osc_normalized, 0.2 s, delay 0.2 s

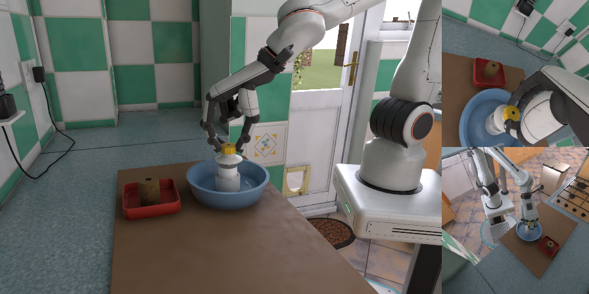R 494 181 139, 0 1 -100, 99 -15 0, 26, tips 22 44 175, 34 92 178, 9 91 177, -14 61 80, -31 60 72. Base. Camera 417 819 375, 14 -92 -36, -99 -15 0

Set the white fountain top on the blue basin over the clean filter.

[-0.002, 0.003, -0.034, 0.000, 0.000, 0.000, 0.83, 0.000, 0.000, 0.000, 0.000, 0.000, 0.000, 0.000, 0.000, 0.000, 0.000, 0.000, 0.000, 0.000, 0.000, 0.000, 0.000, 0.000, 0.000]
